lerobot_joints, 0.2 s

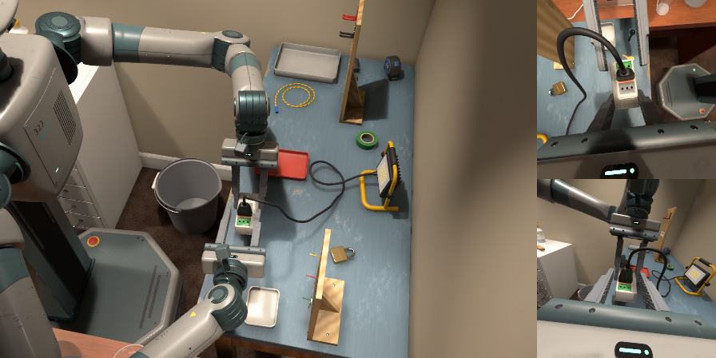R joints 52 54 -57 106 -44 48 -70, 565 -106 161, 1 97 -23, 100 -1 2, 58. L joints 75 20 -68 104 -97 88 -11, 571 -41 114, 0 -35 -94, -100 0 0, 50. Torso joints 686. Camera 666 -738 1131, -4 61 -79, 100 9 1
{"right_j1.pos": 52.3, "right_j2.pos": 54.0, "right_j3.pos": -57.3, "right_j4.pos": 106.1, "right_j5.pos": -44.3, "right_j6.pos": 48.5, "right_j7.pos": -70.1, "right_grip.pos": 45, "left_j1.pos": 74.9, "left_j2.pos": 20.3, "left_j3.pos": -68.4, "left_j4.pos": 103.6, "left_j5.pos": -97.0, "left_j6.pos": 88.2, "left_j7.pos": -10.8, "left_grip.pos": 39, "t1.pos": 686.5}

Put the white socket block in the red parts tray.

{"right_j1.pos": 51.2, "right_j2.pos": 57.9, "right_j3.pos": -54.1, "right_j4.pos": 104.1, "right_j5.pos": -40.1, "right_j6.pos": 53.8, "right_j7.pos": -73.2, "right_grip.pos": 45, "left_j1.pos": 74.9, "left_j2.pos": 20.4, "left_j3.pos": -68.4, "left_j4.pos": 103.6, "left_j5.pos": -97.0, "left_j6.pos": 88.2, "left_j7.pos": -10.8, "left_grip.pos": 31, "t1.pos": 686.5}
